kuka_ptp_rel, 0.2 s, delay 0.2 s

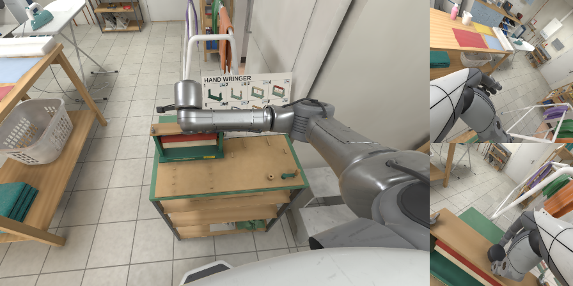R joints 54 34 -65 105 26 -88 84, 669 -78 215, 0 0 -100, 99 -14 0, 16, tips 15 28 134, 18 73 135, 7 49 67, -11 47 60. L joints 65 82 -22 120 -107 80 -41, 591 238 644, 61 -69 -39, -58 -72 37, 104, tips 9 10 133, 25 -112 135, 6 -113 135, -11 -113 131. Torso joints 882. Base. Head -17 52. Camera 128 -22 754, 59 -18 -79, -29 -96 0

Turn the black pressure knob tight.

R: PTP_REL {A1 -0.02, A2 -1.53, A3 0.50, A4 -0.99, A5 -0.49, A6 -3.30, A7 3.15}
R: GRIP(1.0)
R: SET_thumb({thumb_x 0.0, thumb_y 1.9, thumb_z -1.0})
R: SET_index({index_x 0.3, index_y -2.3, index_z -2.1})
L: PTP_REL {A1 -0.07, A2 0.02, A3 0.01, A4 -0.06, A5 0.01, A6 -0.08, A7 -0.06}
